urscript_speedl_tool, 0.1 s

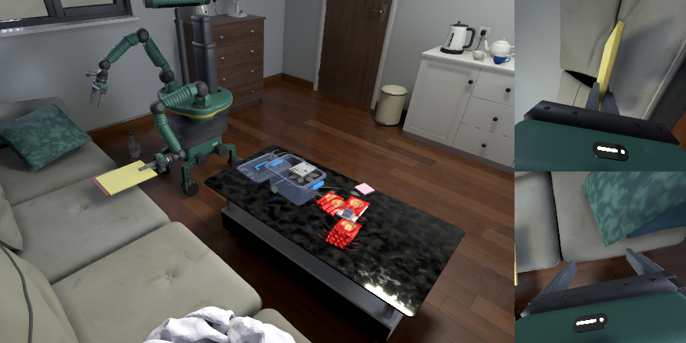R -1056 825 2031, -32 89 -32, -71 0 71, 110. L -678 1060 1599, -73 0 -68, 0 100 0, 8. Base. Camera 1238, 0 55 83, 100 0 0

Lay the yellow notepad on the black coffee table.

speedl(in_tool([0.000, 0.000, 0.000, 0.00, 0.00, 0.00]), a=5) # right
rq_move(0) # right
speedl(in_tool([0.181, -0.147, 0.001, 0.00, 0.00, 0.00]), a=5) # left
rq_move(255) # left
set_base([0.000, 0.000, 0.00])
